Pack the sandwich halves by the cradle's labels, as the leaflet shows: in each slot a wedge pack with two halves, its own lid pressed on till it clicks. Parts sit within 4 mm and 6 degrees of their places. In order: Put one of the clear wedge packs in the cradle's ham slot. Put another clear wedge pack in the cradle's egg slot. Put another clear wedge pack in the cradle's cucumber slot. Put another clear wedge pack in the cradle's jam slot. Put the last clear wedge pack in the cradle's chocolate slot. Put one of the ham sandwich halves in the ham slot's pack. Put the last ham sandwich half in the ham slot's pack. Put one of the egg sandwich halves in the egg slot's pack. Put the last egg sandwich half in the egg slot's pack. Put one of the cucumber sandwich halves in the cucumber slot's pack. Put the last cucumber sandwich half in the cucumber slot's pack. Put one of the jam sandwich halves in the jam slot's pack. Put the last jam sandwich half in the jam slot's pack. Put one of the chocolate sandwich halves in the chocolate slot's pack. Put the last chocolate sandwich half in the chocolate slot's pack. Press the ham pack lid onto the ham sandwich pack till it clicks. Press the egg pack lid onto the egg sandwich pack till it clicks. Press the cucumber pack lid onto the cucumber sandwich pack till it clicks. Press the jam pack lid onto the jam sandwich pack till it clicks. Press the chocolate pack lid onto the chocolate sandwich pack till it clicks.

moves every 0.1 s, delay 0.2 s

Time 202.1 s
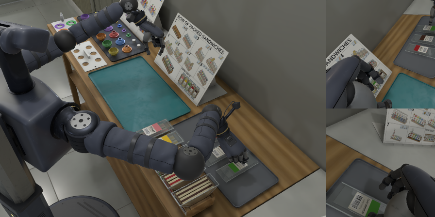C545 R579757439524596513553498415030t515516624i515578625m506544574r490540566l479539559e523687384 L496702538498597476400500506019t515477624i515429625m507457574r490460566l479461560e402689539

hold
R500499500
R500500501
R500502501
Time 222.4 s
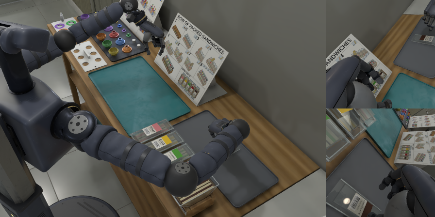C545 R562752456520597516447498585031t515515624i515578625m506544574r490541566l479539560e518686374 L496702538498597476400500506019t515477624i515429625m507457574r490460566l479461560e402688539

R500510500
R499503499
hold
hold
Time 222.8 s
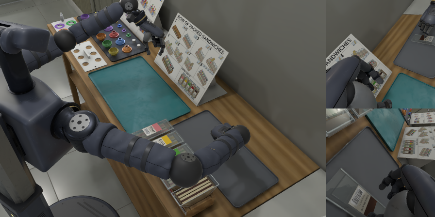C545 R564759458522596517447497584031t515515624i515578625m506544574r490541566l479539560e520686376 L496702538498597476400500506019t515477624i515429625m507457574r490460566l479461560e402688539

R500507501
R501515501499500500500
R502520501
R502521501
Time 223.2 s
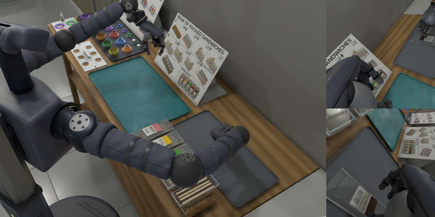C545 R564763458522596516447498584031t515515624i515578625m506544574r490541566l479539560e520687377 L496702538498597476400500506019t515477624i515429625m507457574r490460566l479461560e402688539

R501518501
R501513501500500499500e501506505
R500507501
Rt500501500
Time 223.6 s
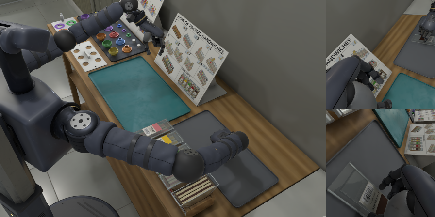C545 R565770458522596516447498584031t515515624i515578625m506544574r490541566l479539560e522688381 L496702538498597476400500506019t515477624i515429625m507457574r490460566l479461560e402689539

hold
hold
Ri500496500
Rt500504500r500500499
Rt501509499i501492499m500500498r500500497l500500498
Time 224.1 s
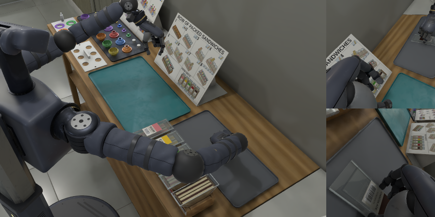C545 R565771458523596516447499585031t515514624i515577625m506544574r490541566l479539560e522689381 L496702538499597476400500506019t515477624i515429625m507457574r490460566l479461560e402689539

Rt501514498i501488498m500500497l501500497
Ri501488498m500500497r500500497
R500501499t501514498i501487498m500500497r500500497l501501497
Rm500500497r500500497
Ri502486498m500500497r500500497l500500498
Rm500500497r500500497l500500498
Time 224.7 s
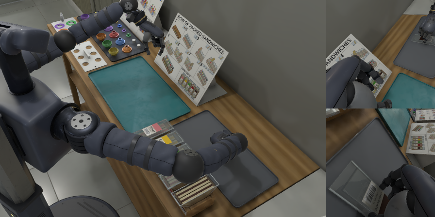C545 R565771458523596516446499584029t514516624i515577625m506544570r490540562l479540556e522689381 L496702538498597476400500506019t515477624i515429625m507457574r490460566l479461560e402689539

R500500500
R500493500m500500497r500501497l500501498
R500482500
R499466500m500500497l500501498
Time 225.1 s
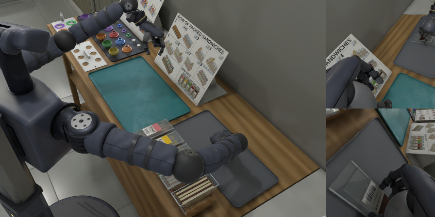C545 R565770458523596516446499584029t515516624i515577625m506544567r490540559l479540553e522688380 L496702538498597476400500506019t515477624i515429625m507457574r490460566l479461560e402689539

R498453498m500501498r499501499
R494448491
R490451482
R484462470r500501499l500501500
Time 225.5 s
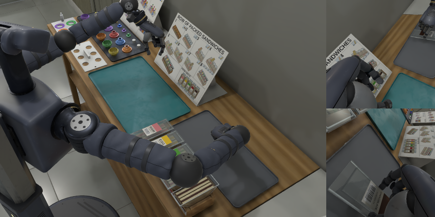C545 R564755458523596516446499584030t515516624i515577625m506544563r490542557l478541551e518687373 L496702538498597476400500506019t515477624i515429625m507457574r490460566l479461560e402689539

R478474460
R474485454
R473493452
R473496451500501501500
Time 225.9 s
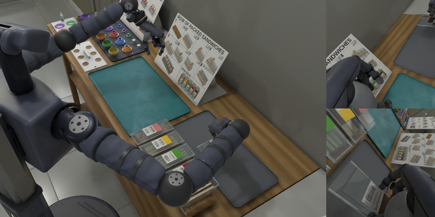C545 R557740444523596516447499585030t515516624i515577625m506545563r490543556l478542551e507692357 L496702538498597476400500506019t515477624i515429625m507457574r490460566l479461560e402689539

R472497451
R472497451e458513471
R473497451e456512474
R473497452500501500500e456510478
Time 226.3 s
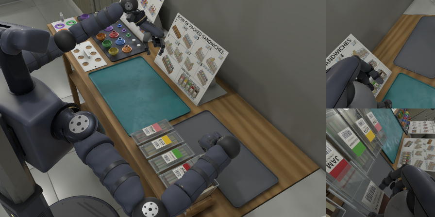C545 R545738423524596516448499585030t515516624i515577625m506545563r490543556l478542551e489697342 L496702538498597476400500506019t515477624i515429625m507457574r490460566l479461560e402689539

R475499456e459507482
R483506470499500501500e472505489
R491512485
R498509495
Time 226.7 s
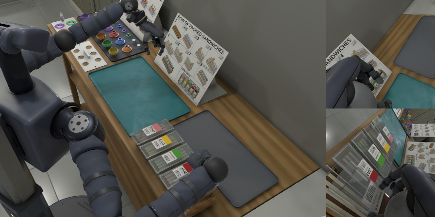C545 R534737403524596516449499586030t515516624i515577625m506545563r490543556l478542551e472701335 L496702538498597476400500506019t515477624i515429625m507457574r490460566l479461560e402688539

R500504499
hold
hold
hold
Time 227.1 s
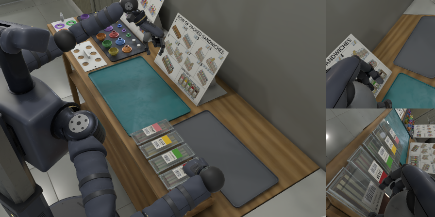C545 R533740401523596515448499586030t515516624i515577625m506545563r490543556l478542551e471701334 L496702538498597476400500506019t515477624i515429625m507457574r490460566l479461560e402688539

Rt502513499i501486498
R500502500
R500507500
R500512500500501500500
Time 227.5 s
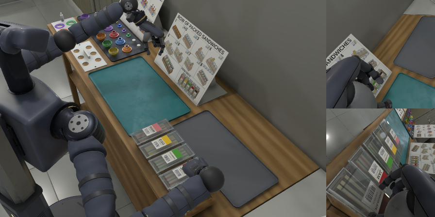C545 R533740401523596515448499586030t515516624i515577626m506545563r490543556l478542551e471701334 L496702538498597476400500506019t515477624i515429625m507457574r490460566l479461560e402688539

R500515501500501501500
R500515501
R500513500
R500511500
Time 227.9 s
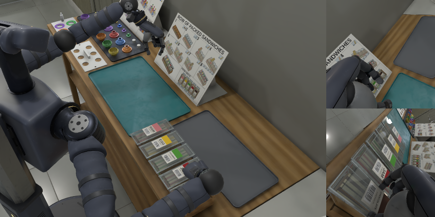C545 R533746401522596515449499586030t516516624i515577626m506545563r490543556l478542551e471702335 L496702538498597476400500506019t515477624i515429625m507457574r490460566l479461560e402688539

R501514500500500500500
R502517501
R503519501
R504520500
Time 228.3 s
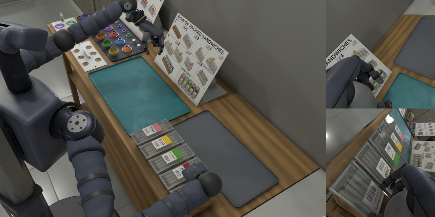C545 R533747401524596516449499586030t514515624i514577625m506545563r490543556l478542551e471702335 L495702538499597476400500506019t515477624i515429625m507457574r490460566l479461560e402688539

R504520500 L505502501
R504517500
R504513500
R503507499
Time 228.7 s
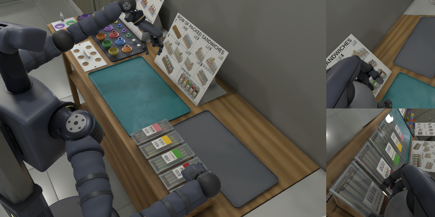C545 R532747402525596516450499586031t513514624i514576625m506545563r490543556l478542551e471703334 L494702538499597476400501506019t515477624i515429625m507457574r490460566l479461560e402689539

R503501499
R502495499 L503500499
R500491500
R499491500t499513498
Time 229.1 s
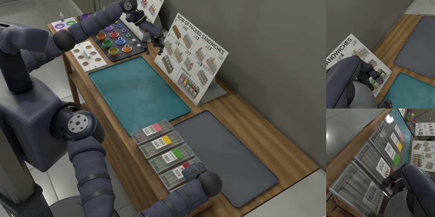C545 R533747401523596515449499586030t515516624i515577625m506545563r490543556l478542551e471702334 L495703539498597476400500506019t515477624i515429625m507457574r490460566l479461560e402689539

hold
hold
R500500500
hold
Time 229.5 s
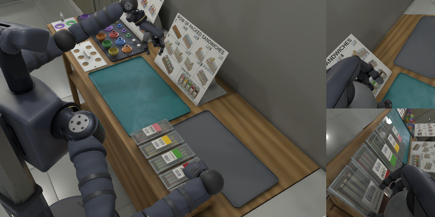C545 R533744401523596515449499586030t514516624i515577626m506545563r490543556l478542551e471701334 L495702538499597476400500506019t515477624i515429625m507457574r490460566l479461560e402688539

R500502500
R499507500
R500511500t502513498e500505501
R501512500e500506501
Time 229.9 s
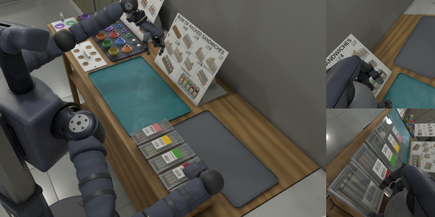C545 R533745401523596515449498586030t514516624i515577626m506545563r490543556l478542551e471701334 L496702538498597476400500506019t515477624i515429625m507457574r490460566l479461560e402688539

R501512500
R501514500
R502517501
R503519501
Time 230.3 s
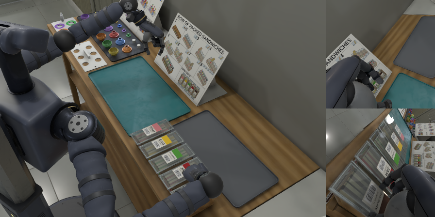C545 R533748401523596516449498586030t514516624i515577625m506545563r490543556l478542551e471703335 L495702538499597476400500506019t515477624i515429625m507457574r490460566l479461560e402689539

R504521501
hold
R505518500498499502500
R505513499 L506502501
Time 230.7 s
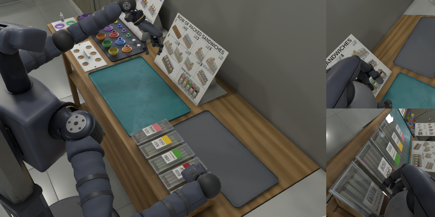C545 R532749402525596516449498586031t513513624i514575625m506545563r490543556l478542551e471703335 L494702538499597476400501506019t515477624i515429625m507457574r490460566l479461560e402689539

R504506499
R503499499
R501493499 L503500499
R500489499
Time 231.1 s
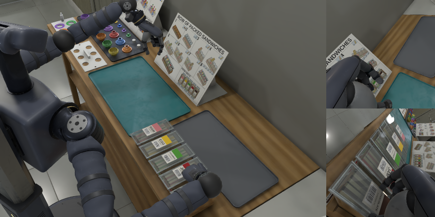C545 R533748402523596515449499586030t514515624i515577625m506545563r490543556l478542551e471702335 L495702539499597476400500506019t515477624i515429625m507457574r490460566l479461560e402689539

R499489500
hold
R499498500 L500501500
hold
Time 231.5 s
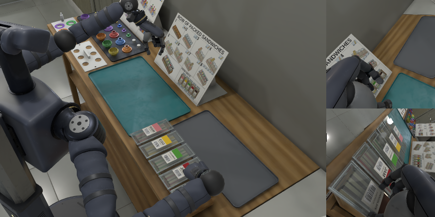C545 R533745401523596515449499586030t515516624i515577626m506545563r490543556l478542551e472701335 L495702538498597476400500506019t515477624i515429625m507457574r490460566l479461560e402688539

hold
R500505500
R499510500t500510499i501489498
R500509500t500503500i500496500
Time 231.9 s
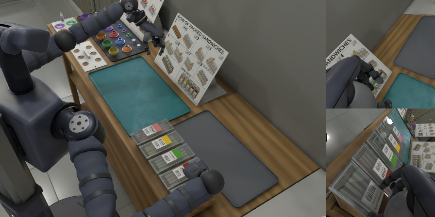C545 R533745401523596515449499586030t515516624i515577626m506545563r490543556l478542551e471701334 L496702538498597476400500506019t515477624i515429625m507457574r490460566l479461560e402689539

R500504500t500499500i500501500
R500501500t500498500i500503500
Rt500497500i500504500
Rt500497500
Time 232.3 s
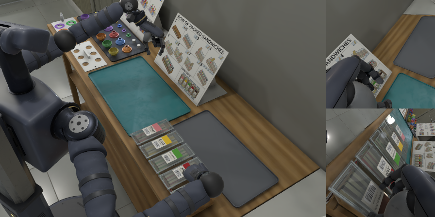C545 R533748401523596515449499586031t515515624i515578626m506545563r490543556l478542551e471702334 L496702538498597476400500506019t515477624i515429625m507457574r490460566l479461560e402689539

Rt500497500
R500499500
R500492500
R499482500i500501500m500499503r500499502l500499502e500500500
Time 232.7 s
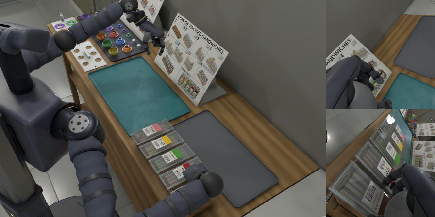C545 R533748401523596515449499586036t515512624i515581626m506545563r490543556l478542551e471702334 L496702538498597476400500506019t515477624i515429625m507457574r490460566l479461560e402689539

R499467500m500499507r500499504e502496500
R500454500m500498507r500497505l501498505e506493501
R500448501t500501500m500500506r500499506l501499503
R500450500m500500504
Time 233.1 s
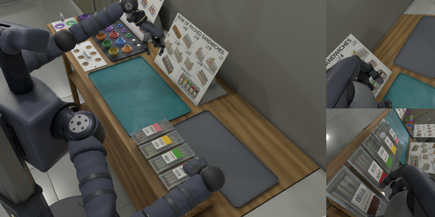C545 R533734401523596515449499586036t515511624i515582626m506543569r490541560l478541554e472700335 L496702538498597476400500506019t515477624i515429625m507457574r490460566l479461560e402689539

R500462500m500501503r500501503l501499503
R500475500r500500502
R500488500m500500501r500500502
Rl500500502
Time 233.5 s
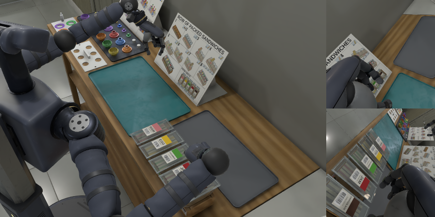C545 R533718401523596515449499586036t515512624i515582626m506544574r490541565l479539558e476696335 L496702538498597476400500506019t515477624i515429625m507457574r490460566l479461560e402689539

Rr500500501
hold
hold
hold
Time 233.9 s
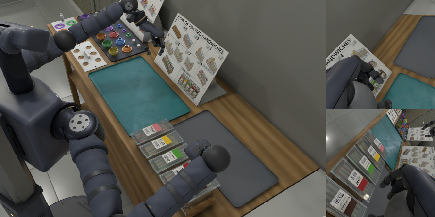C545 R533717401523596515449499586036t515512624i515582626m506543574r490540566l479539560e476696335 L496702538498597476400500506019t515477624i515429625m507457574r490460566l479461560e402689539

hold
hold
hold
hold
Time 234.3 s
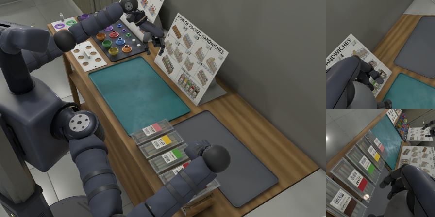C545 R533717401523596515449499586036t515512624i515582626m506543574r490540566l479539560e476696335 L496702538498597476400500506019t515477624i515429625m507457574r490460566l479461560e402689539

done
